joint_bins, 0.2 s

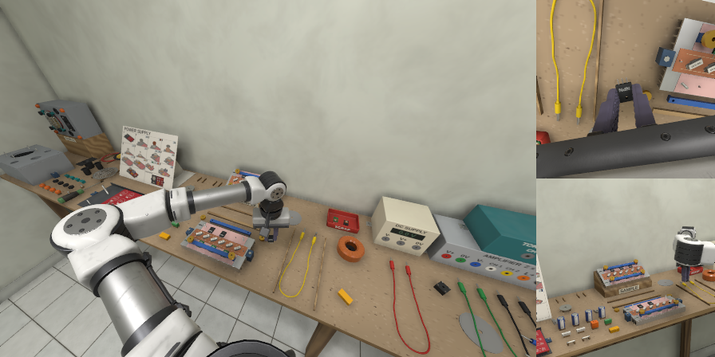R joints -44 99 91 124 83 84 113, 620 -127 111, 0 0 -100, 23 97 0, 19. Torso joints 610. Base. Camera 255 -22 637, 78 -21 -59, -25 -97 0

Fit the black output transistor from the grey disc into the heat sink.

110 125 128 113 129 131 190 0 128 128 128 128
